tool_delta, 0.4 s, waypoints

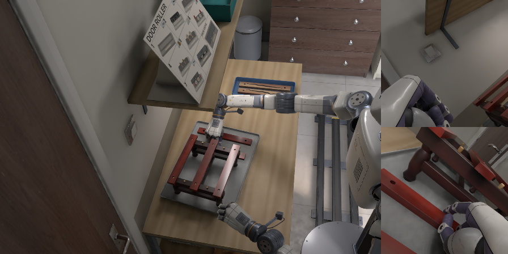R -26 1502 1185, -9 97 -23, -34 -25 -91, 0, tips 32 78 94, 29 110 122, 5 40 64, -10 38 59, -22 37 55. L -11 1282 704, -55 67 50, 50 74 -45, 0, tips 21 -44 81, 18 -48 124, 6 -44 74, -10 -40 66, -22 -38 59. Base. Camera 1504, -8 75 66, 99 10 0

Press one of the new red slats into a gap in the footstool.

R500476488510500500500t501500500i500500500m500500500r500500500l500500500 L500500500t500499500i500500500m500500500r500500500l500500501 B500500500
